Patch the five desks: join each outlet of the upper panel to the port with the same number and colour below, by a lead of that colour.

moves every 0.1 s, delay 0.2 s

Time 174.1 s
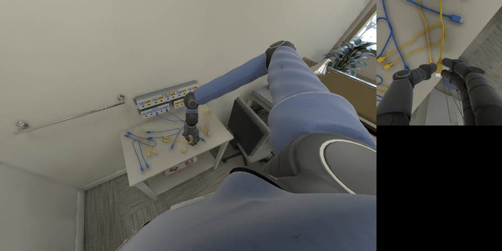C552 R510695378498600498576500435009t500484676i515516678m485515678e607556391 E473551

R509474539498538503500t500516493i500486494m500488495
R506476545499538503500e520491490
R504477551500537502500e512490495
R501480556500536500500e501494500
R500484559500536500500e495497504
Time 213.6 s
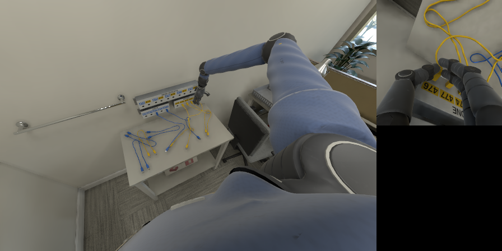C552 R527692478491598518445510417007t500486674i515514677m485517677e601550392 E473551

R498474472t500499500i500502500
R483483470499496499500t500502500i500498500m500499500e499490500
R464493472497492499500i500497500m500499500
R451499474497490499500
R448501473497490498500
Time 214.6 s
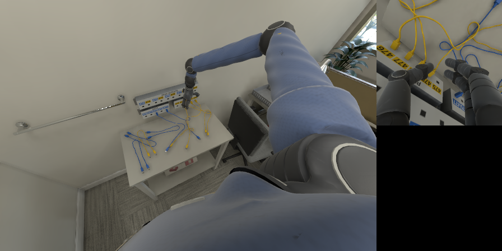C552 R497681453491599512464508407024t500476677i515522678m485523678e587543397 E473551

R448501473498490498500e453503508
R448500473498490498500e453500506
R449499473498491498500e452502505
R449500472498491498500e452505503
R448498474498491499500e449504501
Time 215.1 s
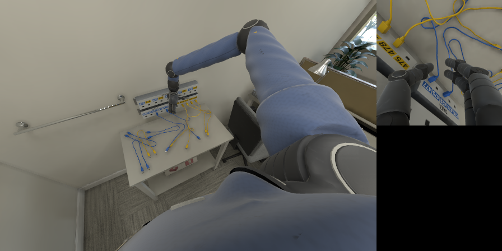C552 R470682439493600507481506402024t500476677i515522678m485523678e563543400 E473551

R449503472498490498500e448507499
R447500473499490498500e446506497
R449503472499489498500e446506495
R449506473498489498500
R453516475499490498500
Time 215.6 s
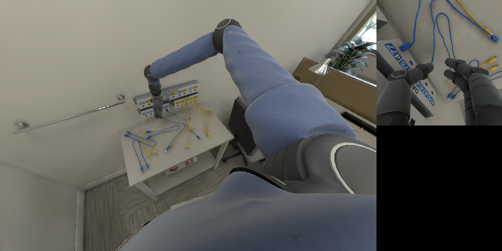C552 R443683425496600503499503400024t500476677i515522678m485523678e536544400 E473551

R457524477499492498500
R468530482500494498500
R478532488500495499500
R488532493500497500500e479524492
R494531495e484524494
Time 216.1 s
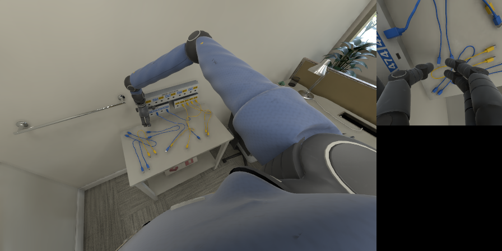C552 R422696414500600500515500401024t500476677i515522678m485523678e513555395 E473551

R497527497e488523495
R499523499e491521496
R500513499
R500503499
hold
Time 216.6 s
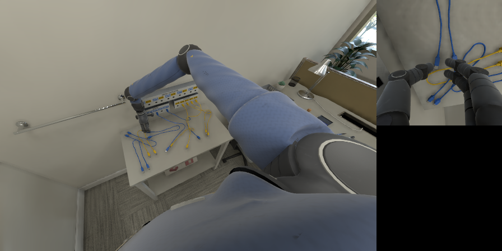C552 R419711412500600499516499401024t500476677i515522678m485523678e508564392 E473551

hold
R498508500t500502500i500499500m500499500
R497517502t500505499i500497499m500496499
R497520501t500501500i500499500m500499500
R498516501501501500500t500504499i500496499m500496499
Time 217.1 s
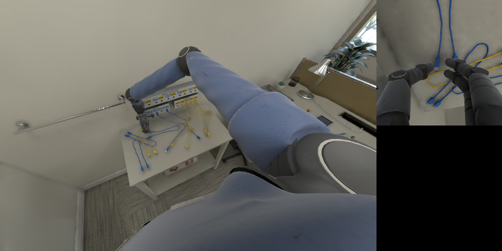C552 R418714413500600500516500401023t500477676i515522678m485522678e506567392 E473551

R500515499t500499500i500500501m500500501
R500513499
R500507499
Rt500499501m500501500
hold
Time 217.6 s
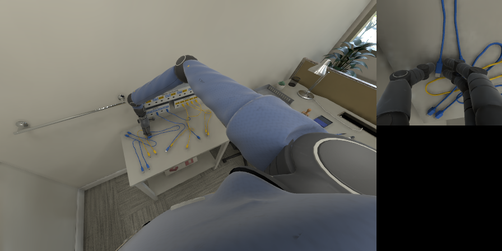C552 R418721414500600500516500401018t500479676i515520678m485520678e505572390 E473551

Rt500499501
Rt500502501i500497500m500497500
R500502498t500503500i500496500m500496500
Rt500504500
R500501497t500504500i500496500m500496500
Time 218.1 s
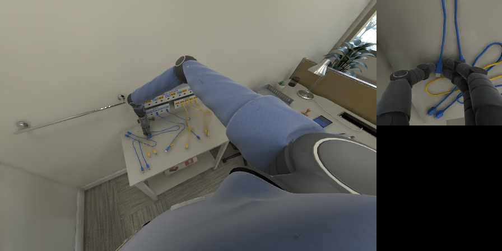C552 R418721414500600501515500401015t500480676i515518678m485518678e504572390 E473551

Ri500496500m500496500
Rt500499500i500501500m500501500
Rt500503499i500498499m500499499
Rt500506497i500496498m500496498
Rt500509497i500494498m500494498
Rt500510497i500493498m500493498
R500496498t500514494i500489496m500489496
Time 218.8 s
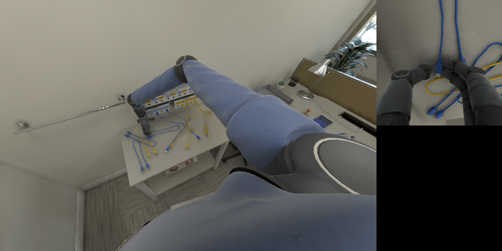C552 R418721414500600501515501401011t500482676i515516677m485516677e505572390 E473551

R500490498t500515494i500488496m500488496
R501484497t500513495i500489496m500490496
R502479495t500509496i500492497m500492497
R503470494t500504499i500497499m500494498e506479504
R505463494
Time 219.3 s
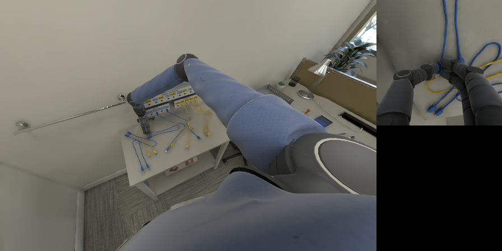C552 R418717413500600500516500401000t500491673i515508675m485512677e507568391 E473551

R510459497500503500500t500505499i500498500m500492498
R518461499499507501500t500506498i500497500m500491497
R529458506499514501500t500507497i500496499m500490496
R537455511499520502500t500508496i500495498m500489495
R542453513499522502500e555477511
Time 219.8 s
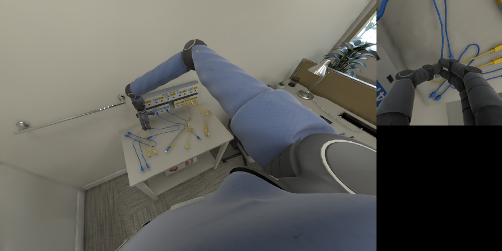C552 R425699412499600501508501400000t500492673i515506675m485512678e521555397 E473551

R543451514500522502500t500508496i500495498m500488495e555474508
R543451513500522502500
R541451513500522502500
R541450513500523501500
R537447514500523501500e546478497
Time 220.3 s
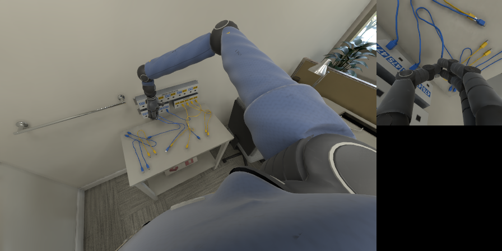C552 R446674420494600503469501405000t500493673i515505675m485512678e552541401 E473551

R532445514500522501500e539475495
R528442514500522501500e532475494
R522440514500522500500e525473493
R517437514500522499500
R512436513500521499500
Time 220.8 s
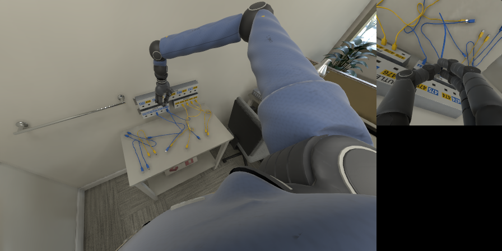C552 R464645428492599506433499425000t500493673i515505675m485512678e573527398 E473551

R508435514500520499500
R506435514499520499500e498470493
R505435512499521499500e494469493
R508435505500521499500t500508497i500494498m500492497e497468491
R513437496500520499500e502460486
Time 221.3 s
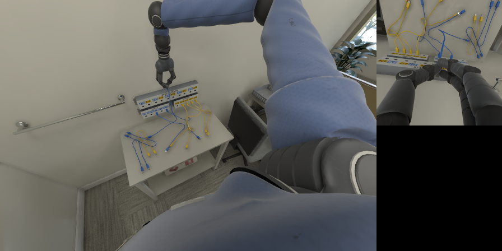C552 R470612436495599509410499456000t500494672i515505675m485506675e576512394 E473551

R519440484500518499500t500496504i500502503m500501502e510452480
R523445473500517499500t500497504i500501503m500501502e517452476
R527459461500513499500t500496503i500504502m500503502e524463477
R528472454499509499500t500504499i500497499m500496499e529475480
R523487458t500512494i500491496m500490496e526487486
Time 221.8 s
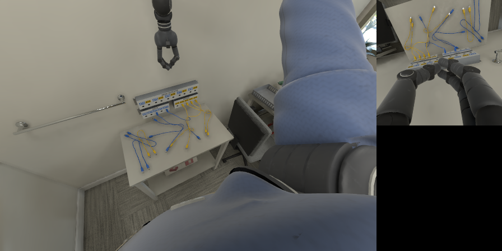C552 R480581429498599510401499489000t500492676i515507678m485507677e585488383 E473551

R511497476499501499500t500516492i500487494m500487494
Rt500511494i500491496m500490496
Rt500505498i500496499m500496499
R498499499t500499501i500501501m500500501
Rt500498500m500501500
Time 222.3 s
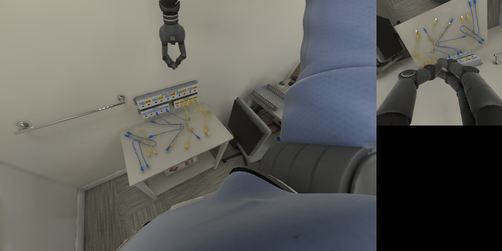C552 R487577416499599510400500494000t500494675i515505677m485504677e591485379 E473551

Rt500499500
hold
R499499498t500502500i500499500m500499500
R496504497500496500500t500499500i500501500m500501500e499499500
R493511494500490500500t500493501i500508501m500508501e498494497
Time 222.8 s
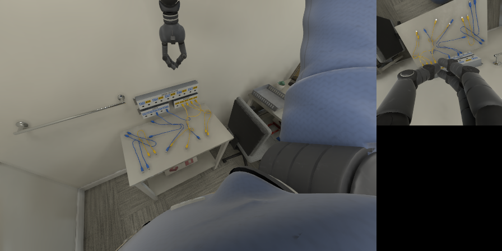C552 R487576416499600510400500494000t500492675i515506678m485506677e592485379 E473551

R489520489500482500500t500486501i500515501m500515501e498504503
R486528484500474500500t500485501i500515501m500515501
R483536481499468500500i500510500
R481541480499464500500m500505500
R479542479499462500500e488517512
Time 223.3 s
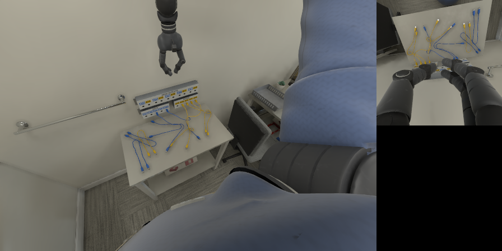C552 R482587412497600509407501464018t500479677i515519679m485519678e589487381 E473551

R479542478499461500500i500501500e485516511
R478541478500462500500e483517512
R479542479499462500500e480518513
R479542479499462500500e478517512
R479543479500462500500e475519512
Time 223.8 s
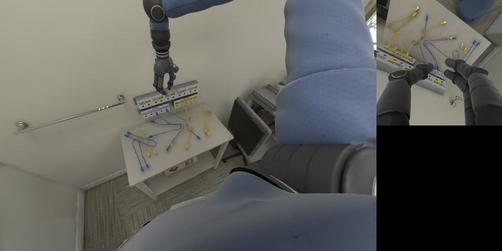C552 R471610401495600504452501412024t500476677i515522678m485522678e578494387 E473551

R479543479500462500500e472518511
R479541480500462500500e470517510
R479541479500461500500e467518509
R479542479500462500500e465519509
R479542479501462500500e462518507
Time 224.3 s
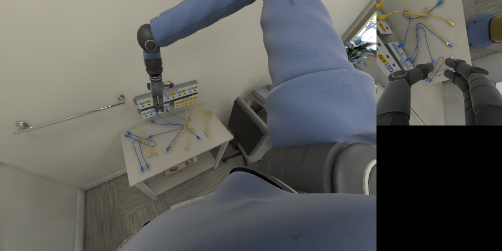C552 R460634391495600499521500402024t500476677i515522678m485522678e561502392 E473551

R479542479501462500500e461519506
R479543479501462500500e460520504
R479541480501462501500e460520502
R480542479501462501500e459521501
R480542479501462500500e456521499
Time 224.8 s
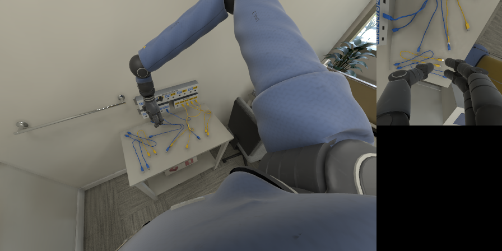C552 R450657381498600497579500439024t500476677i515522678m485522678e539511394 E473551

R479542479501462500500e460530500
R479542479501462501500e473547504
R479541480501462501500e475546503
R481540481502462501500e478550502
R483533483502463502500e489550503
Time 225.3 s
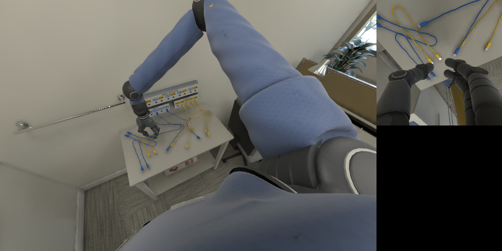C552 R440678372500600498600500498024t500476677i515522678m485522678e522524395 E473551

R489526487501464501500e492537501
R491519490501471501500e492525499
R491518491501481501500
R492522491501491501500e495531500
R491526491
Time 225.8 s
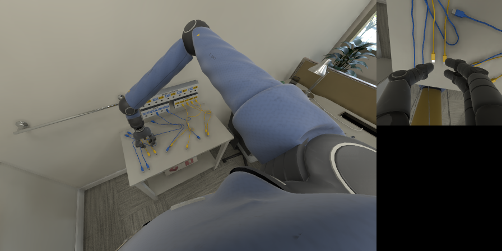C552 R432695364500600500579500562024t500476677i515522678m485522678e512545394 E473551

R494529492500499500500
R496526495
R498518498
hold
hold
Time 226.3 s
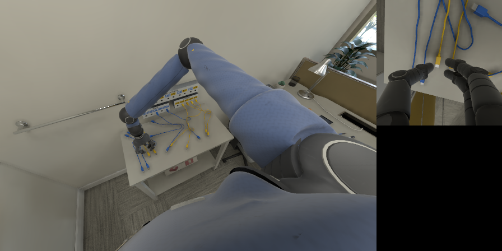C552 R429710361500600500575500566024t500476677i515522678m485522678e509559393 E473551

R500500498t500501500i500499500m500498500
R499508499500501500500t500503499i500498499m500497499
R499516499t500506498i500495498m500495498
R499518499t500502499i500498499m500498499
R499516499t500500501i500500501m500501501e504521499
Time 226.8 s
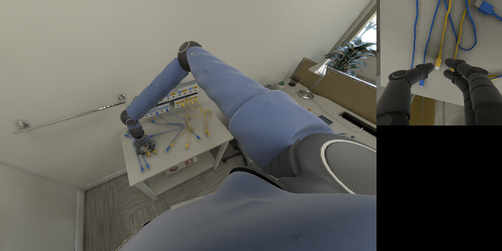C552 R428713361500600500576500565021t500477676i515521678m485520678e508562393 E473551

R499514500t500498501m500502501e509524500
R501513499i500501501e507524499
R500507498
R500502499
hold
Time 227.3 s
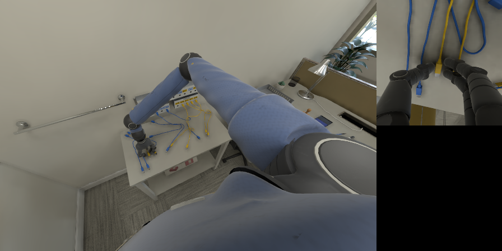C552 R428722361500600500576500565019t500478676i515520678m485520678e510571392 E473551

hold
R500497499t500499501i500502501m500502501
R500493499i500503501
R500493498t500499500i500502500
hold
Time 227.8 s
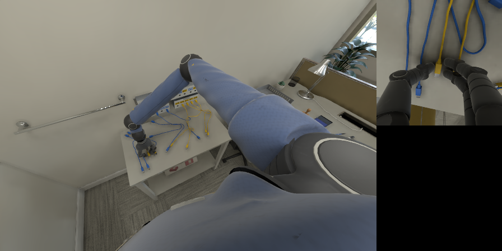C552 R428721361500600500576500565021t500477677i515521678m485521678e510571393 E473551

R500499497
R500501498
R500504499i500499500m500500499
R499505499
R499503499
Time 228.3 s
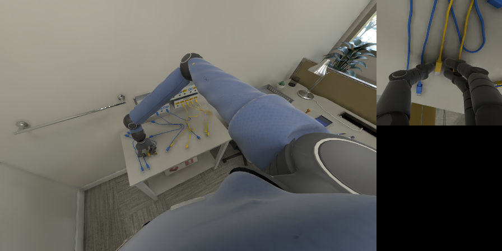C552 R429721361500600500576500565022t500477677i515522678m485522679e510571393 E473551

hold
hold
Rt500504500i500495500m500496500
hold
Rt500504500
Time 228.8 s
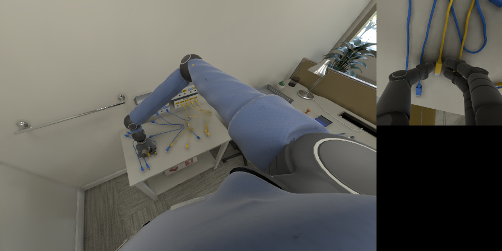C552 R428722361500600500576500565022t500477676i515522678m485521678e510572393 E473551

Rt500504500i500496500m500496500
Rt500504500i500496500m500496500
Rt500505500i500496500m500496500
Rt500499500i500501500m500496500
Rt500503499i500498500m500499500
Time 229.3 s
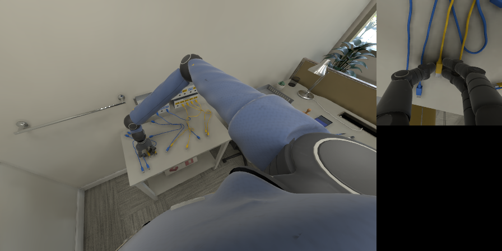C552 R428722361500600500576500565012t500481677i515516678m485516678e510572393 E473551

Rt500506497i500496498m500497498
Rt500510497i500493498m500495498
Rt500509497
Rm500495498
hold
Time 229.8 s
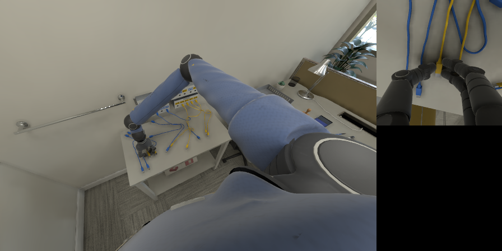C552 R428722361500600500576500565010t500483676i515515678m485515678e510572393 E473551

hold
R501496499t500512495i500490496m500491496
R501490499t500516493i500487495m500489495
R500483499t500514494i500489495m500490496
R499478498t500510496i500492497m500493498
R500469497
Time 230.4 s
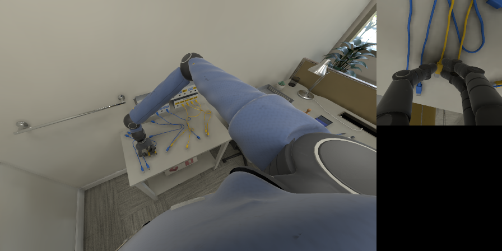C552 R429718361500600500576500565007t500484676i515514677m485514677e511569393 E473551

R501462497500502500500
R502460494500507499500t500511496i500491497m500492497
R503461490499513499500t500513495i500489496m500490496
R505458485497524498500t500515494i500488496m500489496
R508453481496534498500t500515493i500487495m500488495e515484505
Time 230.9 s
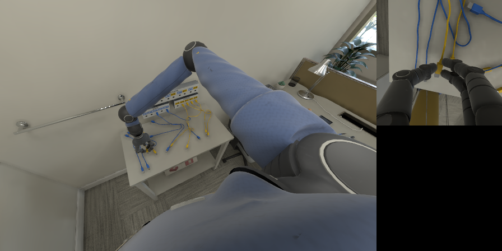C552 R430700359500600500582500558007t500484676i515515678m485514677e515558395 E473551

R509448479496538498500t500515493
R509443479496538498500
R505440484495536499500
R502438490496535499500
R499444495497537499500e519477503
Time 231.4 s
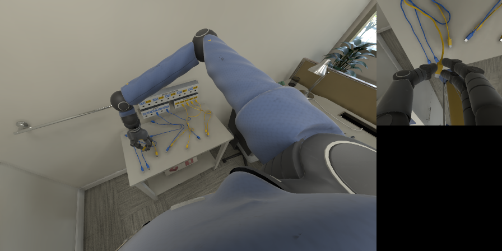C552 R434672349498600493600501496006t500485675i515514678m485514677e526548398 E473551

R497451499498538499500e516478502
R495452504499539499500
R494448507500539499500
R492444508500539499500
R491441509499539500500t500506498i500494498m500494498e509471497
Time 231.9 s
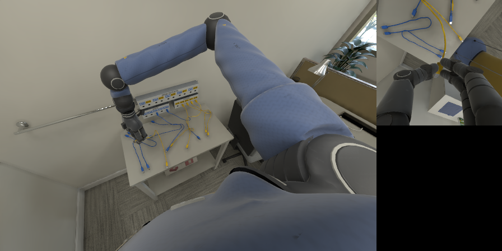C552 R432644350493600494574501432000t500494671i515506675m485507674e534536399 E473551

R491440511500539500500t500493506i500504504m500504504e506467495
R491440511500539499500t500495506i500502504m500503504e503467494
R490439511500539499500t500497504i500500503m500501503e500468493
R492453508500530499500t500501500i500499500m500499500e500477495
R496477503500514499500t500509496i500492497m500492497e499488497
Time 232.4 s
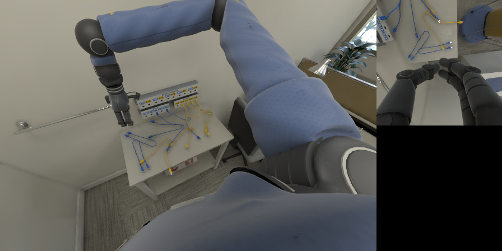C552 R428612357490599499511500401000t500490677i515508678m485509678e536518396 E473551

Rt500515493i500488495m500488495
R500501499500500500500t500516492i500487494m500488494
Rt500510495i500492496m500492497
Rt500504498i500497498m500497499
Rt500499501i500501501m500501501
